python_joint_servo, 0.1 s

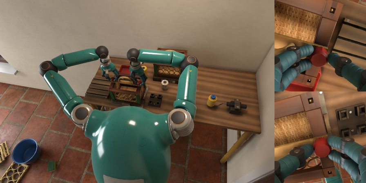R joints 114 38 -65 104 98 -99 -159, 413 14 177, 1 -1 -100, -33 -95 0, 20, tips 0 -18 146, 12 19 147, -12 19 147. L joints 123 78 -86 118 -72 84 161, 436 198 176, 1 0 -100, -10 99 0, 20, tips 0 19 145, 12 -18 147, -12 -19 147. Torso joints 414. Base. Camera -303 -187 1106, 56 18 -81, 13 -98 -13
right.servo_j([1.988, 0.660, -1.126, 1.819, 1.714, -1.732, -2.768])
right.gripper.move(0.020)
right.move_thumb(0.000, -0.018, 0.146)
right.move_index(0.012, 0.019, 0.147)
right.move_middle(-0.012, 0.019, 0.147)
left.servo_j([2.145, 1.355, -1.508, 2.059, -1.260, 1.472, 2.815])
left.gripper.move(0.020)
left.move_thumb(0.000, 0.019, 0.145)
left.move_index(0.012, -0.018, 0.147)
left.move_middle(-0.012, -0.019, 0.147)
torso.move(0.414)
base.move(0.000, 0.000, 0.000)

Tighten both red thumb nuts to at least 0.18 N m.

right.servo_j([1.994, 0.662, -1.133, 1.815, 1.718, -1.727, -2.511])
right.gripper.move(0.005)
right.move_thumb(0.000, -0.015, 0.144)
right.move_index(0.012, 0.015, 0.145)
right.move_middle(-0.012, 0.014, 0.145)
left.servo_j([2.119, 1.352, -1.475, 2.054, -1.265, 1.487, 2.546])
left.gripper.move(0.006)
left.move_thumb(0.000, 0.017, 0.144)
left.move_index(0.012, -0.016, 0.146)
left.move_middle(-0.012, -0.015, 0.146)
